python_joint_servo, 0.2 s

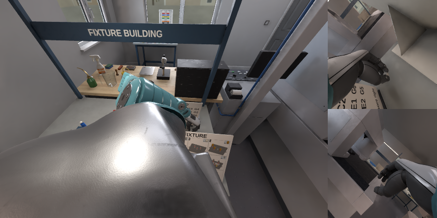R joints 28 52 -20 133 18 -72 47, 500 -276 448, 57 0 -82, 82 0 57, 26, tips 15 26 125, 24 67 125, 6 67 126. L joints -39 64 6 98 86 -25 -37, 286 462 106, 0 0 -100, -92 38 0, 8, tips 15 -34 125, 24 -56 126, 7 -57 126. Torso joints 535. Base. Head 80 46. Camera 32 80 733, 12 69 -71, 99 -17 0
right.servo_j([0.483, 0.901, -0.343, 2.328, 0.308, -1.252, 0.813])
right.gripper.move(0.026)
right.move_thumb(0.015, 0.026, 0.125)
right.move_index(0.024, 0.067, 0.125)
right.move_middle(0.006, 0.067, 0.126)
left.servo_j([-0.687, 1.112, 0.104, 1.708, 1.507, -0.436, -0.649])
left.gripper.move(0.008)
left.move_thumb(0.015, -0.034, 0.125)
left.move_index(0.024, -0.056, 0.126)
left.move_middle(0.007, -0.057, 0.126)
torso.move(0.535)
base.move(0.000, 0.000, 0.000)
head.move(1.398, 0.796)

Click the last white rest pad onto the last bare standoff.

right.servo_j([0.483, 0.901, -0.343, 2.328, 0.307, -1.254, 0.813])
right.move_middle(0.006, 0.067, 0.125)
left.servo_j([-0.950, 1.020, 0.349, 1.762, 1.673, -0.480, -0.924])
left.gripper.move(0.000)
left.move_thumb(0.016, -0.044, 0.122)
left.move_index(0.023, -0.051, 0.124)
left.move_middle(0.006, -0.052, 0.124)
head.move(1.395, 0.797)
